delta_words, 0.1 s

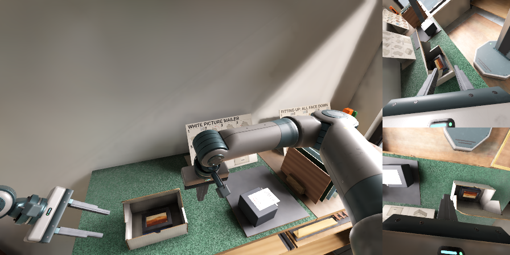R 32 518 380, -5 98 20, -96 0 -27, 0. L -281 546 302, 68 71 20, -5 32 -95, 52. Base. Camera 762, 0 53 85, 100 0 0

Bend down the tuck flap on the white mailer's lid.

R right 0 open 1 L left 6 up 6 away 4 tipnear 2 ccw 5 tipright 15 open 1 B500500500
